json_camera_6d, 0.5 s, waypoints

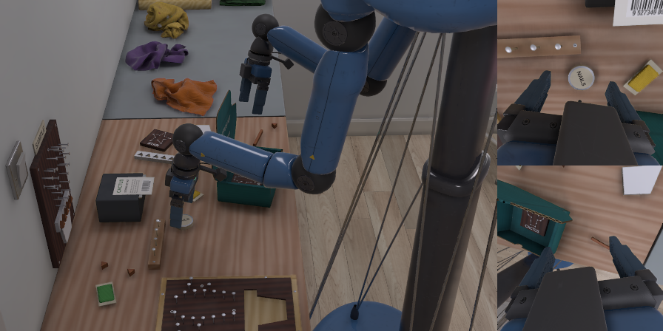R 6 -178 2008, -18 91 38, -37 -42 83, 94. L -171 114 1785, -13 79 60, 21 -57 80, 94. Base. Camera 1173, -1 -82 -58
{"right": {"position": [0.006, -0.178, 2.008], "rotation": [-0.911, -0.012, -0.412, -0.370, -0.417, 0.831], "gripper": 0.094}, "left": {"position": [-0.171, 0.114, 1.785], "rotation": [-0.970, -0.225, 0.095, 0.210, -0.567, 0.796], "gripper": 0.094}, "base": [0.000, 0.000, 0.000]}

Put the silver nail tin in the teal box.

{"right": {"position": [0.006, -0.178, 2.008], "rotation": [-0.911, -0.012, -0.411, -0.370, -0.416, 0.831], "gripper": 0.094}, "left": {"position": [-0.170, 0.141, 1.808], "rotation": [-0.970, -0.226, 0.095, 0.210, -0.568, 0.796], "gripper": 0.073}, "base": [0.000, 0.000, 0.000]}
